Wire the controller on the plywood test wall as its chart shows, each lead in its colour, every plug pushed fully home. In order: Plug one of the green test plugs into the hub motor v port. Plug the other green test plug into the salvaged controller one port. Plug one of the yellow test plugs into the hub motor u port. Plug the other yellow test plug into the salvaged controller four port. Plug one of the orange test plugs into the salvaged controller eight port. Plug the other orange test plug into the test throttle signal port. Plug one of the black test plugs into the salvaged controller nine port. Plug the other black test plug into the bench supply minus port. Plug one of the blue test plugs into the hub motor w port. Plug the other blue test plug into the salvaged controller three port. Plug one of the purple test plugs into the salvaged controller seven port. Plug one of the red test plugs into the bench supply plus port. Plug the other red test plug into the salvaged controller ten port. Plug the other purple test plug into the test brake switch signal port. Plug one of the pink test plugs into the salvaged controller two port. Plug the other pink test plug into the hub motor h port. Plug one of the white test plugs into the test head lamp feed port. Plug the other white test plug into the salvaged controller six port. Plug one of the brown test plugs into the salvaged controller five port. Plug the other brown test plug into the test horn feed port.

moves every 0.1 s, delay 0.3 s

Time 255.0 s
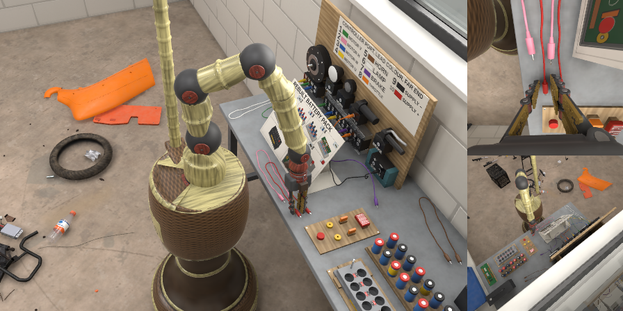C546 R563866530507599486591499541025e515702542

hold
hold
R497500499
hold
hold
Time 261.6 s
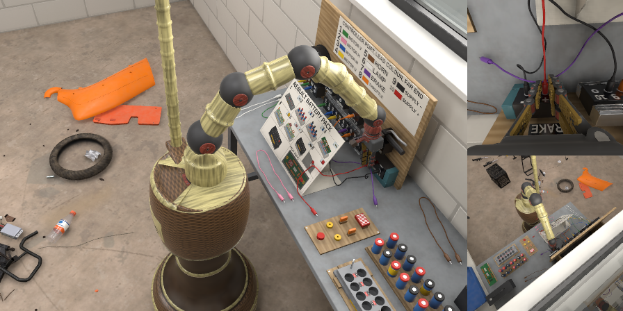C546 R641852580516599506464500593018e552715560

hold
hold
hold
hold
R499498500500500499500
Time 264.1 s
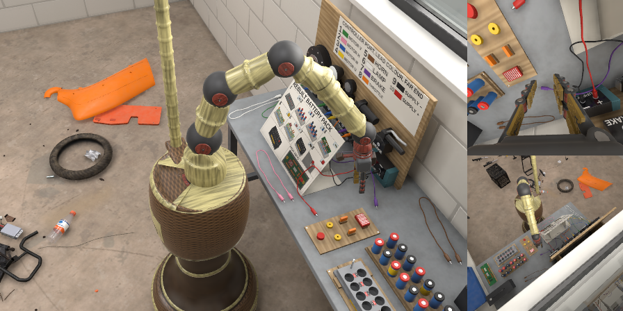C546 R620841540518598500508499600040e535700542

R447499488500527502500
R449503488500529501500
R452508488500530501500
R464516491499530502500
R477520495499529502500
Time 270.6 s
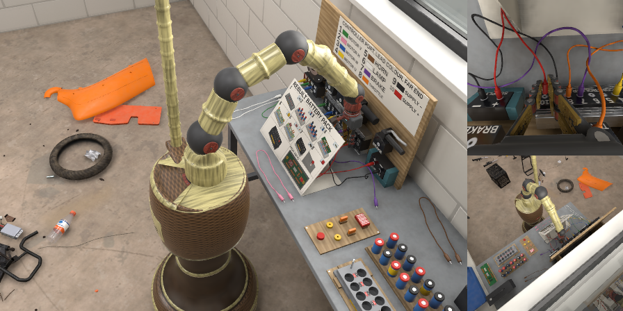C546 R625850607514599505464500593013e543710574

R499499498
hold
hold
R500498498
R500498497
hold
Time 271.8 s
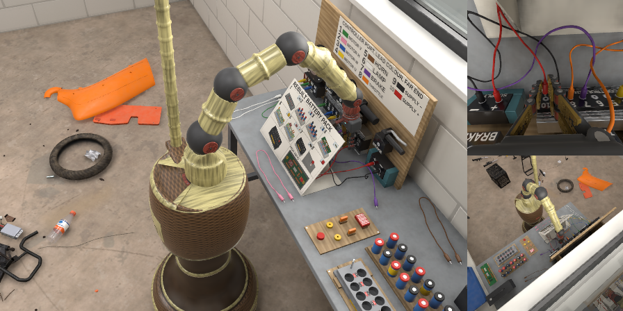C546 R625852607516599506464500593013e544711574

R507498502
R507498502
R509498503
R512497504
R514497505
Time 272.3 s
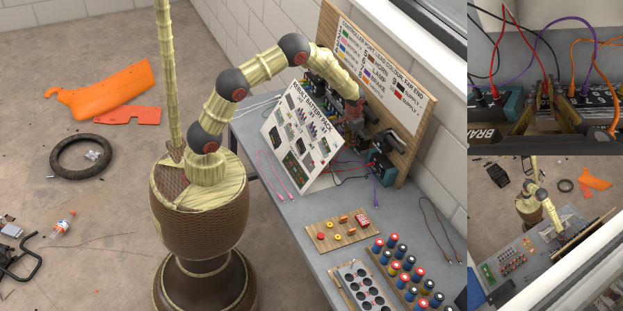C546 R628852608515599506464500593013e545713574

hold
hold
R504497501
R500498500
R499498499501500497500
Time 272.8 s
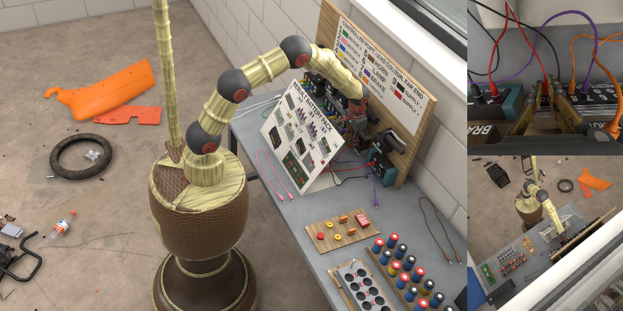C546 R630852609513599505464500593013e548716575

hold
hold
R499498499500500500500
hold
hold
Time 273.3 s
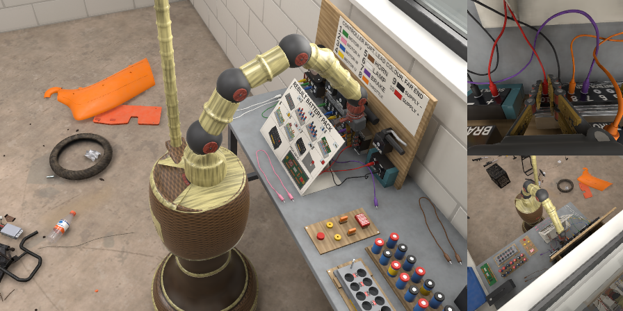C546 R630853609516599506464500593013e547714575

hold
R499498499501500500510
hold
hold
hold
hold
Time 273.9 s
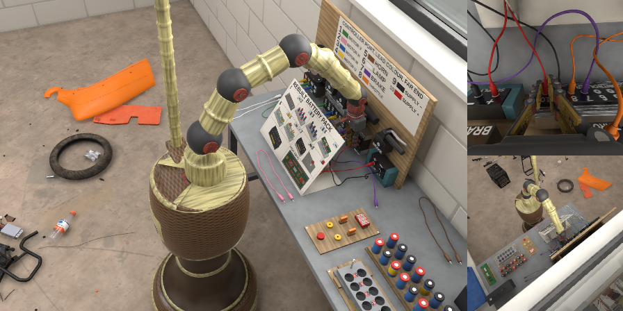C546 R630852609515599506464500593013e547714575

R499498498
hold
hold
hold
R498492499500500499500
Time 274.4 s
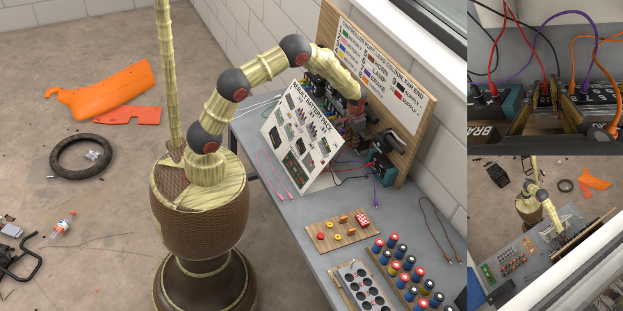C546 R630852608515599506464500593023e546714575

R497484496500502499500
R497475486500509500500
R498473475500519501500
R503479465501528501500
R507489459501533501517
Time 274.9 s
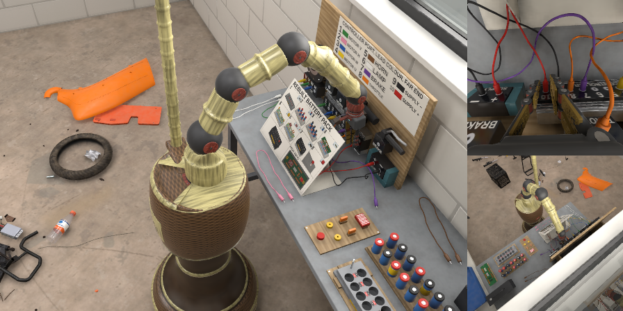C546 R629848608516598506466500594023e545712574

R510495456501536502500
R511497457501537502500
R511497457501537501500
R510498456500536500500
R510498457500536500500
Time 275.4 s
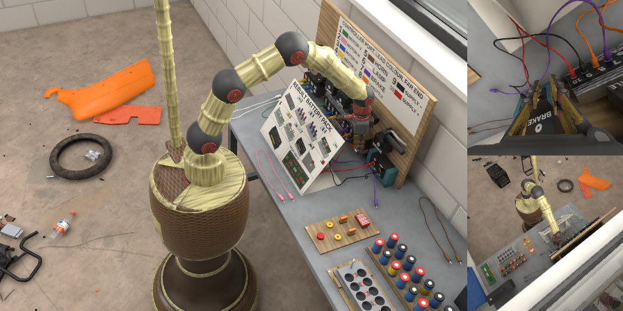C546 R632841588515599500520497598023e543707566

R510500458501536500500
R510503459501536500500
R509506460501535500500
R508510462500535499500
R509511463500534499500
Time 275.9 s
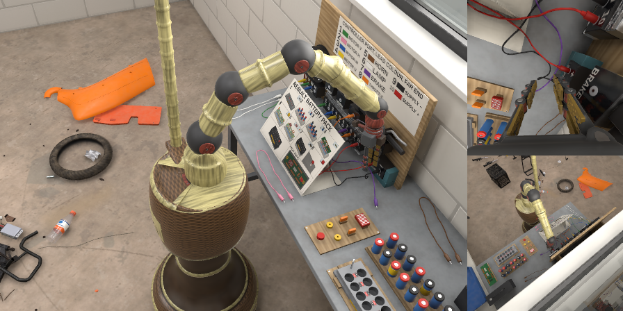C546 R638842566512599493576495565040e547709558

R507514466500533499500
R507515469500530498500
R505513477500523499500
R503507486500515499500
R501502494500507499500
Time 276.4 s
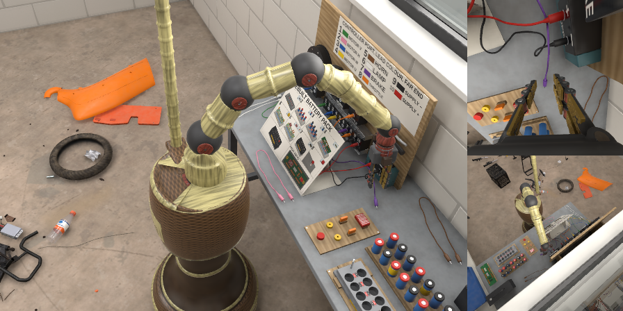C546 R643849545506599489600494503040e555717549

R498499499
hold
hold
hold
hold
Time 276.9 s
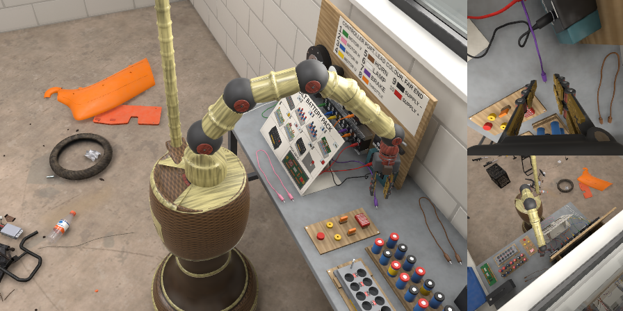C546 R644852541505599489599494489040e557719547

R499498501
R499498502
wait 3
R498500501503499500486
R498503501508497501500
R498508500515494502500
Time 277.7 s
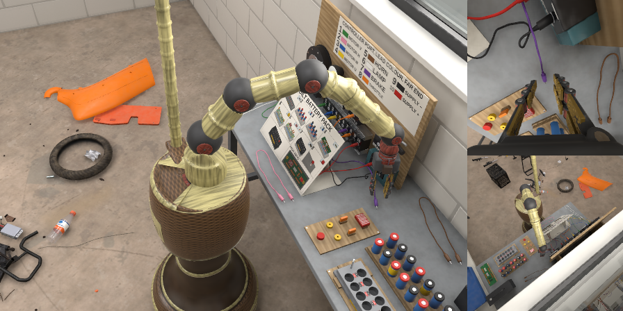C546 R644852541505599489599493489040e557719547

R499512499520492503500
R499517499520492503500
R500519499516493502500
R499517500510496501500
R499512501504498500481
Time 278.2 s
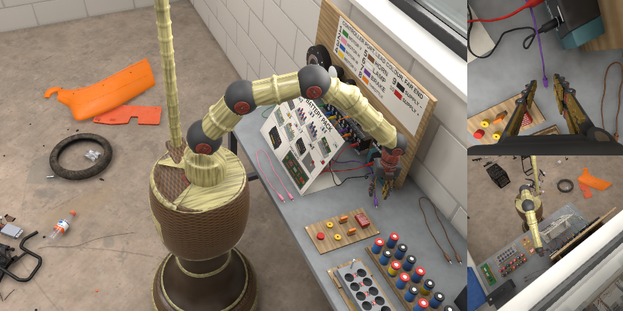C546 R643855541503600507600498496038e559722540

R497505501
R498500501
hold
hold
hold
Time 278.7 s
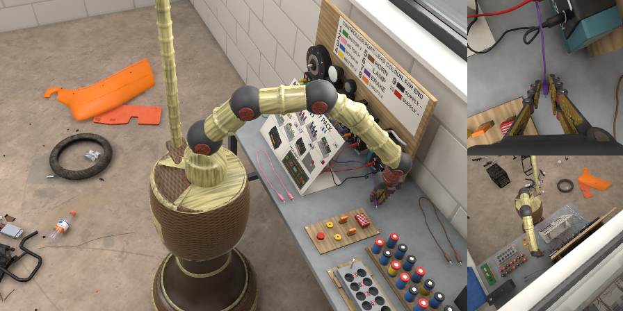C546 R644864541499598522600500503014e563729535

hold
hold
R499491500
R498482500499498500500
R496469500497490500500
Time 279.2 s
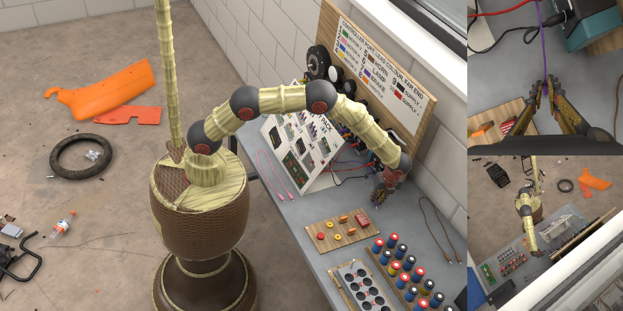C546 R644864541499598522600500503012e563729535

R491463501494481499500
R489463502491473498500
R487468503490467497500
R487472505491465496500
R488474509492464496500
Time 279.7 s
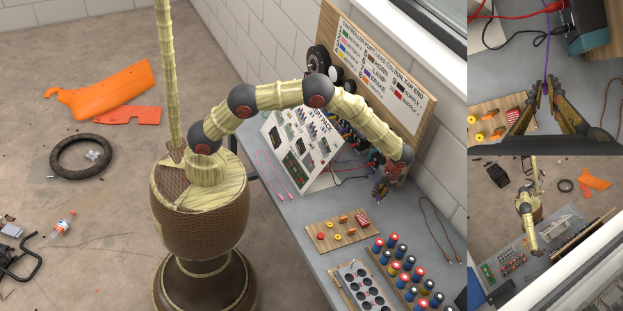C546 R642851541498599516598499521012e558720538

R488474514493464496500
R487475519495463496500
R487477524497463496500
R488478527498464496500
R490479529499465497500
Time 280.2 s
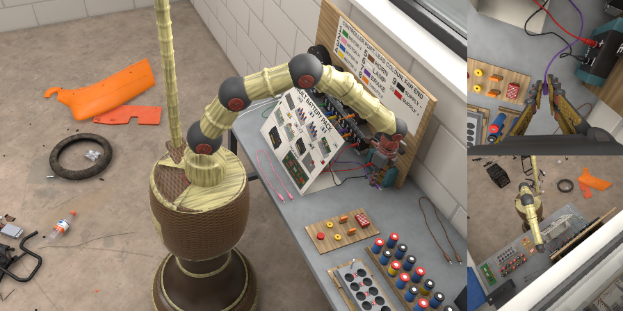C546 R636838546501600500566500576012e547708546

R491480532500465497500
R493483535501466497500
R495485537501467497500
R500489539501470498500
R504493539501475498500
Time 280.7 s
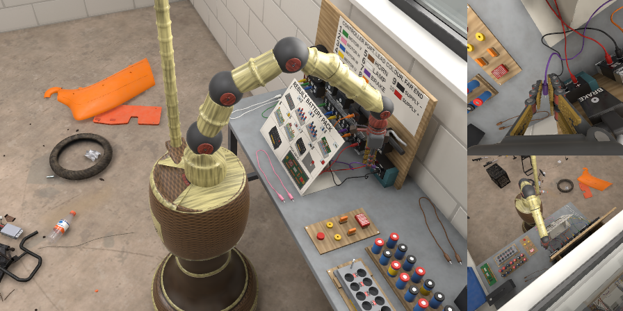C546 R631828559507600499512500599012e539701551

R508500529501484499500
R509504515501493499500
R506504504
hold
hold
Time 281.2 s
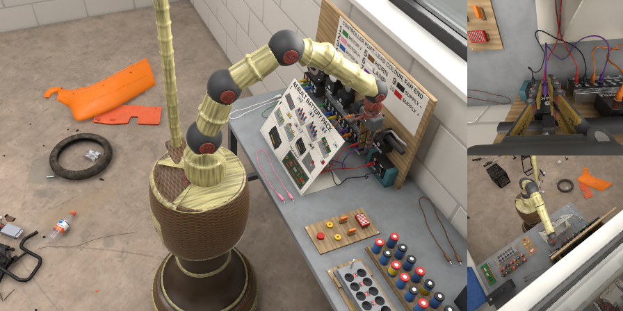C546 R633825579510599503464501593012e539702558

hold
hold
hold
R500499499
R500499498
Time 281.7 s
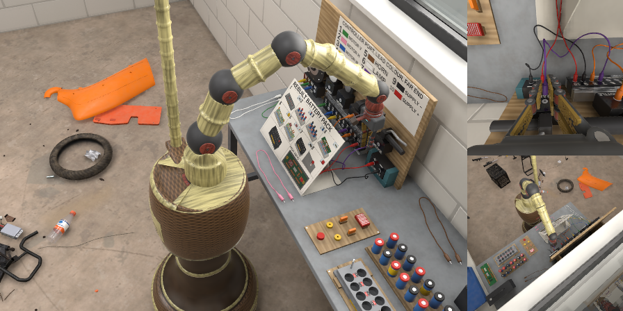C546 R634826579511599504463500593012e539702558

hold
hold
hold
R502498501
R506499502
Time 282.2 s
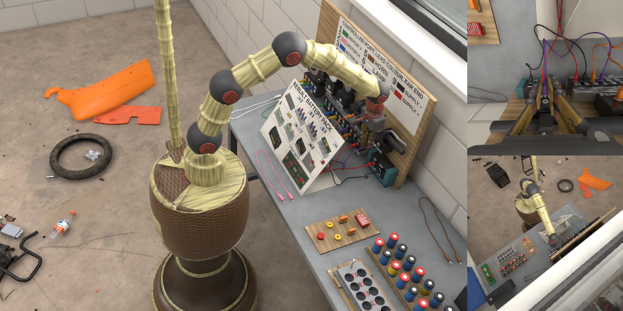C546 R635826579511599504463500593012e539702558

R507499502500499500500
R507499502
R506497502
R508497503
R510498504
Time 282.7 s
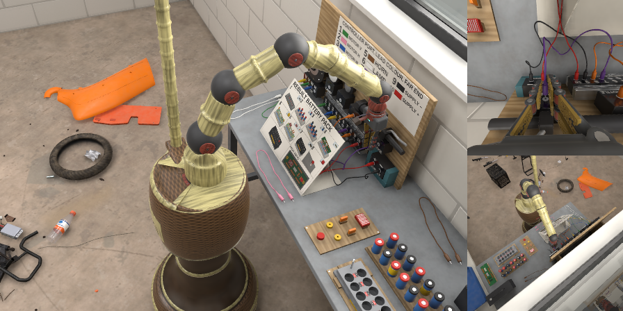C546 R637826580511599504463500593012e541703559

R511498504
R511497504
R513497505
hold
hold
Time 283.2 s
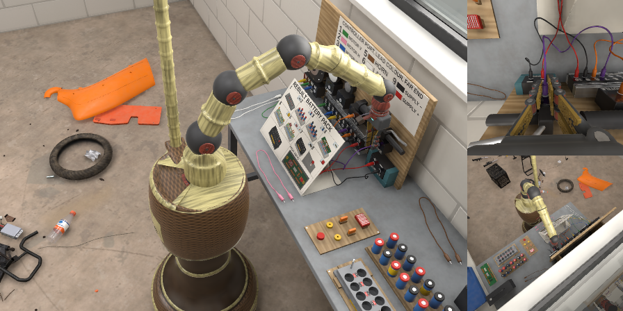C546 R640826581509599504462500593012e544706560

R504497502
R500498500
hold
hold
R498498499500500500500
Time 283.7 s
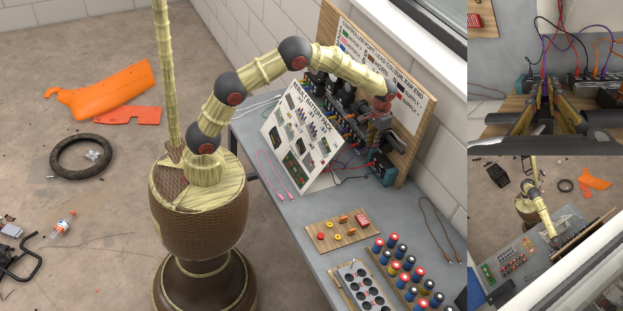C546 R640826581509600504463500593012e546707560

hold
hold
hold
R498498499500500500511
hold
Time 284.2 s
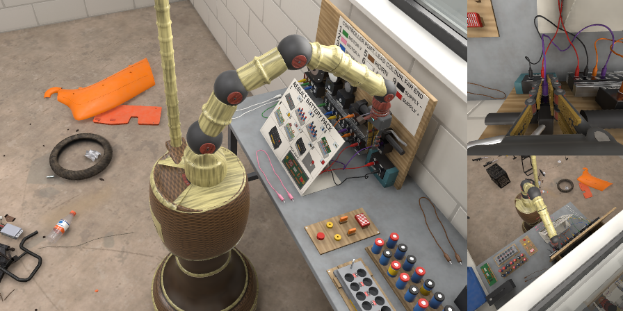C546 R640826581510599504462500593012e544706560

hold
hold
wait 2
R500498500
hold
hold
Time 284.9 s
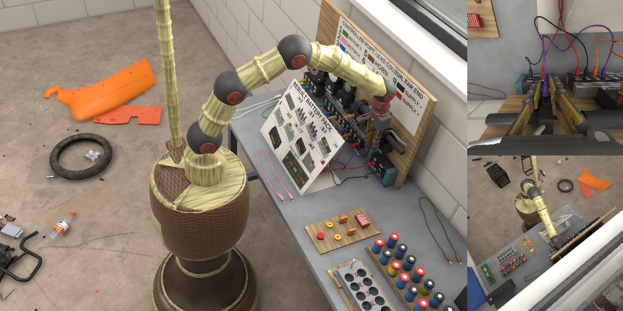C546 R640826581510599504462500593023e544705560

hold
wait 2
R498498500501500499500
hold
R498498499
hold
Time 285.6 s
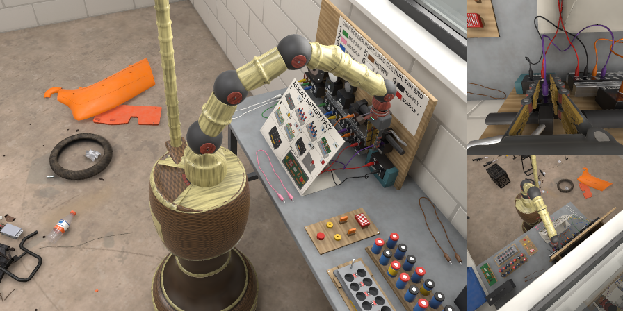C546 R640826581510599504462500593023e544705560

hold
R496493498
R491486496
R483476493500501499500
R475469491500502500500
R469462488500505500500
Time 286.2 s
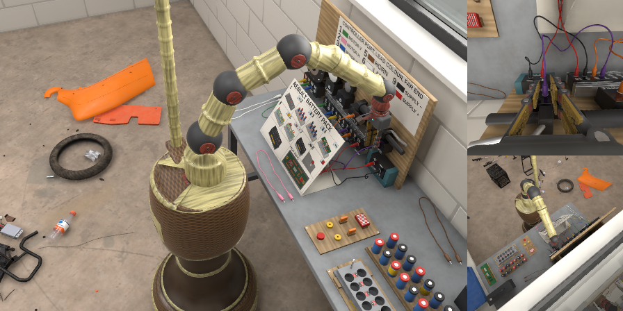C546 R640826581510599505462500593023e543705559

R466460487500507500517
R464459486500509500500
R463460485500510501500
R459464484499513501500
R455469483499515501500
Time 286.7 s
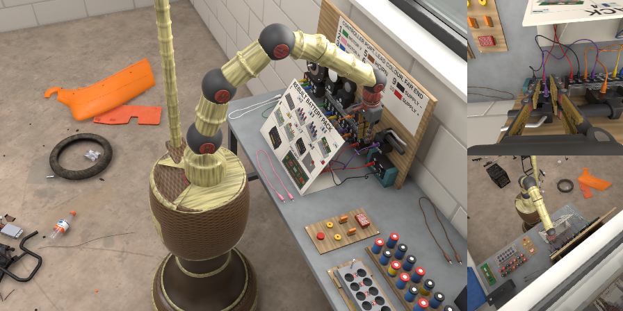C546 R626810576512599504468500595023e527692555

R451476482500518501500
R449482481500521500500
R448490480499523500500
R447494480499524501500
R446498480500525501500
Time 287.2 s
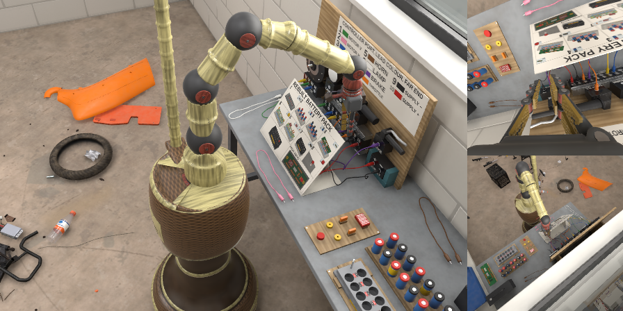C546 R604793568513599501492500600023e502681550

R446499479499525501500
R446499479499525501500
R447500480499525501500
R449507481499525501500
R453517482499524500500
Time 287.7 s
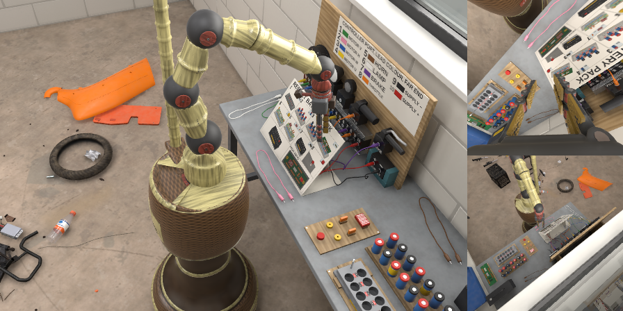C546 R577791558514599496535499594040e475677545

R462530485499521500500
R473540489499517501500
R485547493500512501500
R494550496500508501500
R498550498500506500500
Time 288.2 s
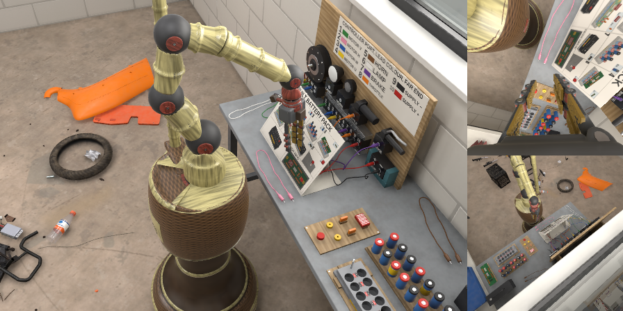C546 R550801549511599489573499569040e456680542

R499550499500505500500
R498550499500505499500
R498550499500505499500
R499548499500505499500
R500545499500504499500
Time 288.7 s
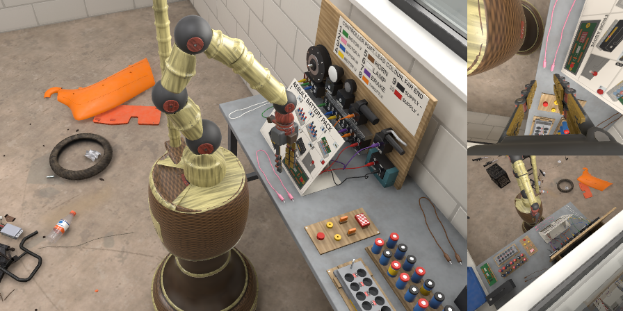C546 R548825548508599488581501559040e471682545

R499534500500503499500
R499521500500502499500
R500508500
hold
hold
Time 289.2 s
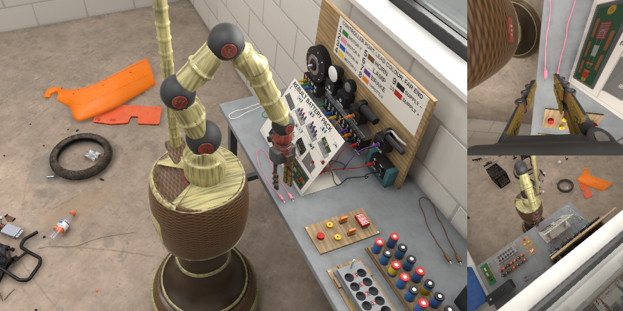C546 R548849548507599486586501552040e493690548

hold
hold
R500499499
hold
R500499499
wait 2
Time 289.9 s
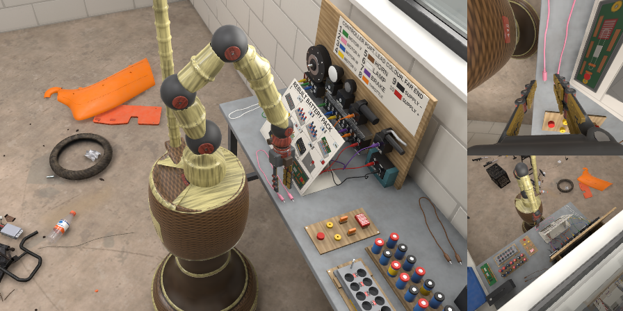C546 R548852548508599486586500551040e495691549

R499499499
R499503499500501500486
R498510500
R497519501500502500500
R496527502
R496528501500501499500
R498521500501501499500
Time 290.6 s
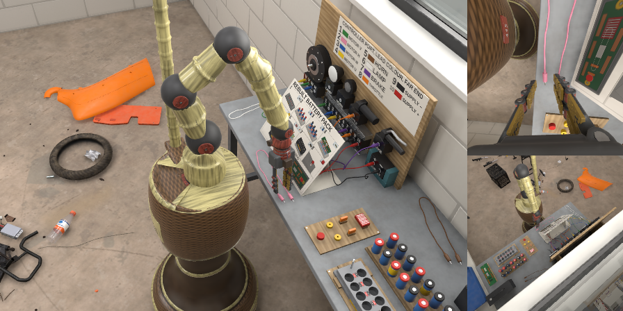C546 R548855548507599486586501550040e497693549

R499511500
hold
R498501499
hold
R498500499500500500480
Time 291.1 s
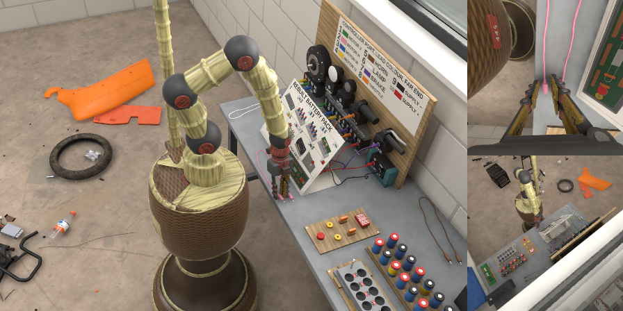C546 R547866549507599487588500548026e503701551

hold
hold
hold
hold
R498500499
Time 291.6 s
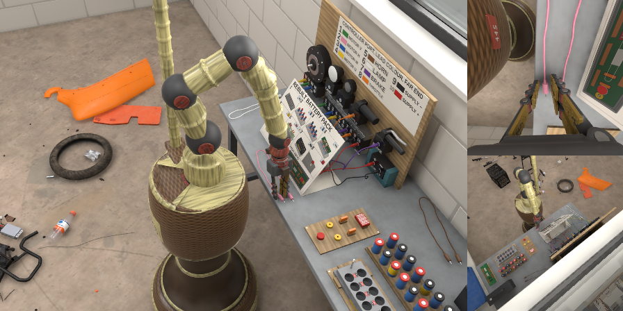C546 R547866549508599487588499548026e503701551

hold
hold
hold
hold
hold
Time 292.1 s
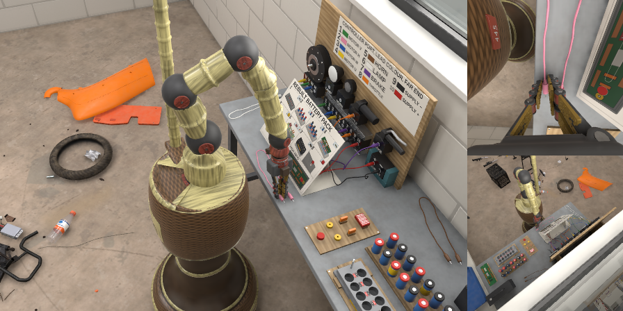C546 R547866549508599487588499548013e503701551

hold
R499492499
R500483499
R502469502500499500500
R503458504502498501500
R505449508503496503500
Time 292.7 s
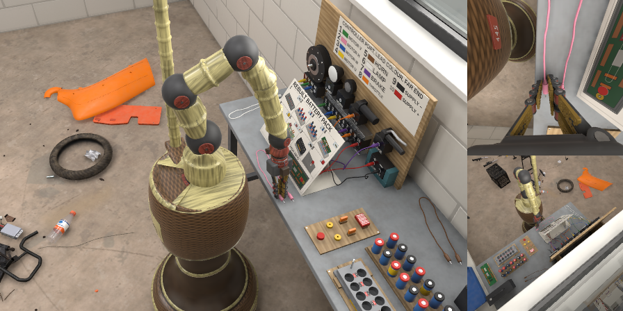C546 R547865549507599487588500548012e503701551

R506446511504494504500
R506445515505493504500
R504447519505493504500
R499451526504491504500
R496456534503489503500
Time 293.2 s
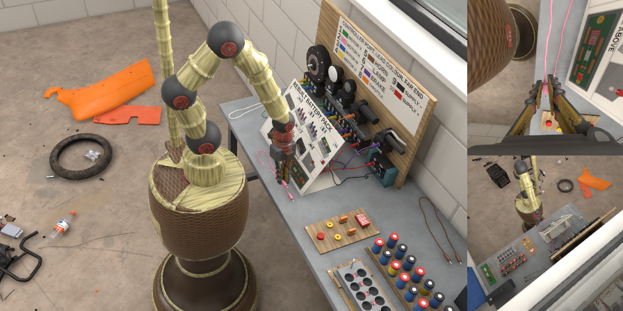C546 R549843552507599490585500553012e490687548

R490463541503487503500
R486470546503487503500
R484476549502486502500
R483478550502486502500
R482479550502486502500
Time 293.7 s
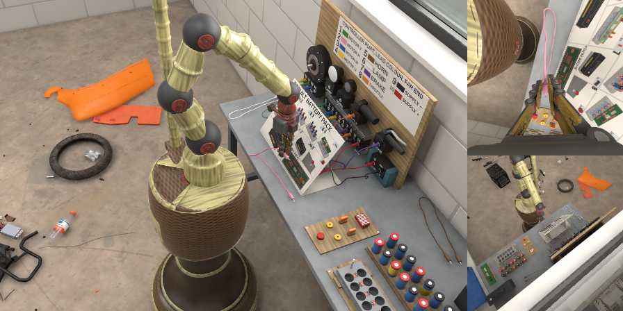C546 R548820567503600496574500567012e473680545

R482479549502486502500
R482479550502486501500
R482479550502486502500
R482479550502486502500
R482479550502486502500
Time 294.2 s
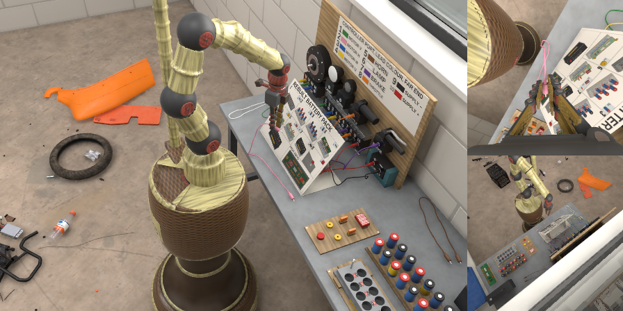C546 R539808593502600498555501583012e471678544

R482479550501485501500
R482479550501484501500
R482480550501484500500
R482480550501484500500
R482479551501484500500
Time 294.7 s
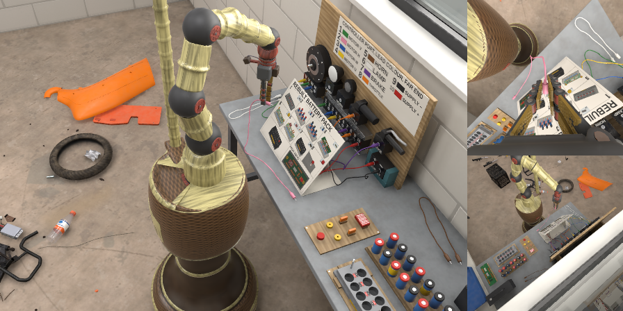C546 R530797623501600499529501596012e476677550

R483480551501483500500
R485481551502483500500
R490484551502483500500
R504492549501484499500
R520502546501485498500
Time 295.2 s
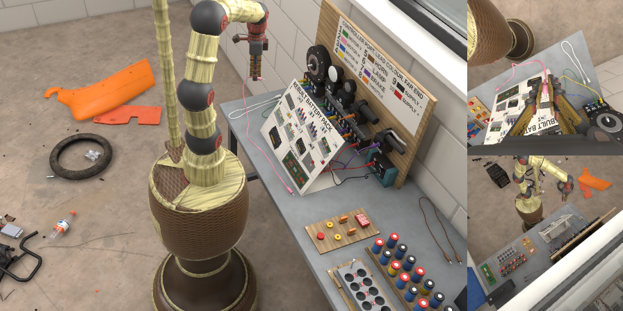C546 R522788647503600499503501600012e480678561

R535513535502489499500
R544520524502492499500
R547523516502494498500
R547524514502495497500
R548524513502495497500
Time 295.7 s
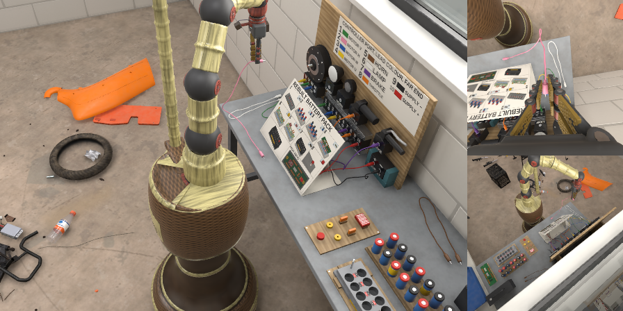C546 R528787671504600500477501597012e487682580

R549525512501495497500
R549526509501496498500
R549527504501497498500
R550526497501498498500
R549526491501498498500
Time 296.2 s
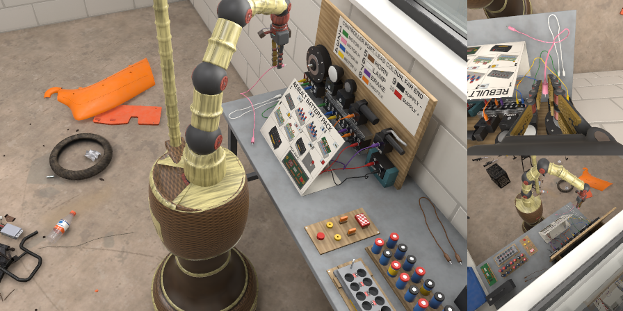C546 R553799679506600502467500594012e500691593

R548527486502499498500
R546528483
R544528481501500498500
R542529480
R535533478
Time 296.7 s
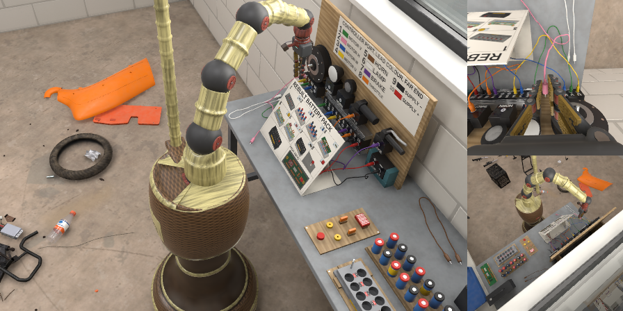C546 R581816677508600504463500593012e517703600

R528536477
R517538482500500498500
R509538489
R504537495501500497500
R503534498502500496500
